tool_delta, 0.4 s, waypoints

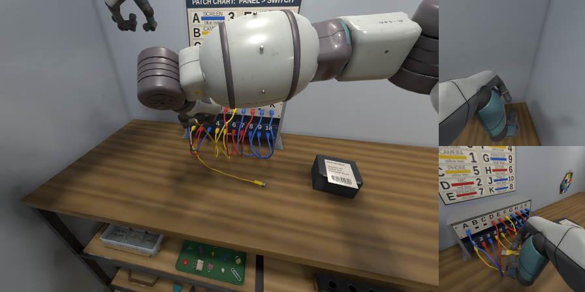R -69 258 505, -26 84 47, 88 1 48, 2, tips 25 41 133, 28 70 136, 9 55 79. L -259 14 696, 7 83 55, 100 -1 -10, 14, tips 24 -34 133, 26 -82 135, 9 -54 92. Base. Head -5 34. Camera 456, 0 56 83, 100 0 0

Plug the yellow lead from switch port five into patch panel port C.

R542528513472499544498t501509496i502491495m500500500 L500500500500500500501t500500500i499500500m500500500 B500500500 E500500
